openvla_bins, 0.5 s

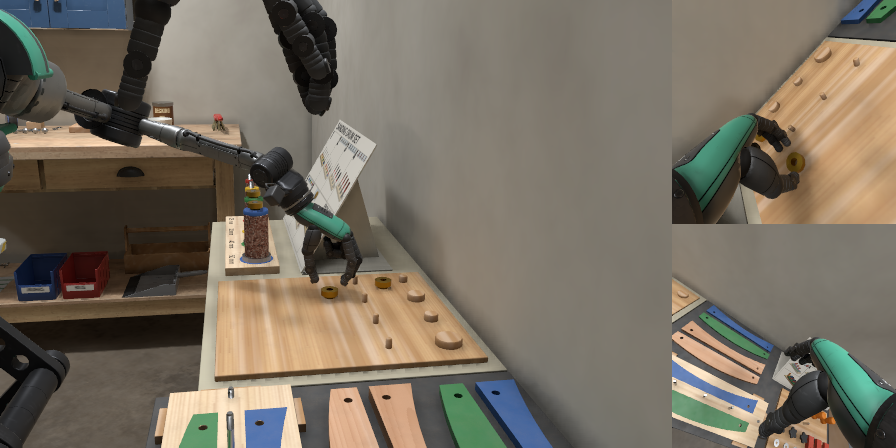R -73 -85 410, -1 96 27, 99 -2 12, 96, tips 15 -12 123, 21 106 124, 4 106 125, -13 107 122, -28 104 102. L -11 95 1151, -1 96 28, -100 -3 5, 38, tips 15 -20 124, 24 -73 125, 6 -73 125, -10 -40 66, -21 -39 59. Base. Camera 445, 1 -96 -27

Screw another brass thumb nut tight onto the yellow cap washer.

128 128 128 128 128 128 255 128 128 128 128 128 128 128 128 128 128 128 128 128 128 128 129 146 133 128 126 128 86 128 125 128 128 131 128 128 131 128 128 128 128 128 128 128 128 128 128
